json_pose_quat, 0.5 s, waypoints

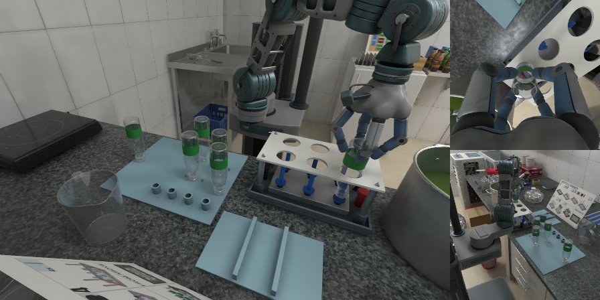R 456 343 208, 0 -1 -100, -100 1 0, 45, tips 0 -32 157, 32 0 157, 0 32 157, -32 0 157. Base. Camera 978 218 484, -78 -32 -55, -38 92 1
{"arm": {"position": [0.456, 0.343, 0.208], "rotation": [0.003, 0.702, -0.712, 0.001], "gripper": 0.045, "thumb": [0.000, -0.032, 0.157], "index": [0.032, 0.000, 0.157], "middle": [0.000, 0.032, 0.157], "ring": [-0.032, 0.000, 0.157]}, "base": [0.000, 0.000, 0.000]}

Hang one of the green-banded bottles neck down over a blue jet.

{"arm": {"position": [0.456, 0.343, 0.198], "rotation": [0.002, 0.702, -0.712, 0.000], "gripper": 0.054, "thumb": [0.000, -0.038, 0.157], "index": [0.038, 0.000, 0.157], "middle": [0.000, 0.038, 0.157], "ring": [-0.038, 0.000, 0.157]}}
